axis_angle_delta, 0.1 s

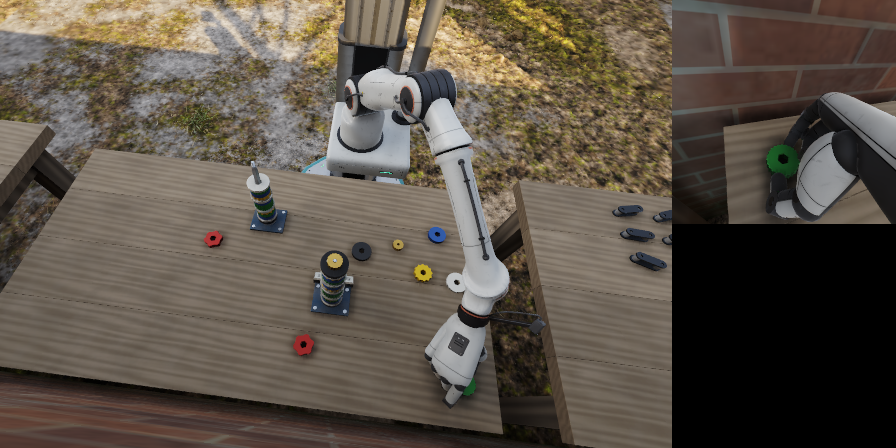R 843 314 5, 25 34 -90, 81 -59 0, 27, tips 22 33 159, 23 100 161, 9 62 98, -14 57 87, -30 57 79. Base. Camera 922 -24 853, -49 -2 -87, -11 99 4

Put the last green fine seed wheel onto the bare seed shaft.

position: 0.0 0.0 0.1; gripper: 1.2; thumb: 0.1 0.7 -0.2; index: 0.1 -0.7 -0.3; middle: 0.0 0.0 -0.4; ring: 0.0 0.1 -0.4; little: 0.0 0.1 -0.3
base: 0.0 0.0 0.0
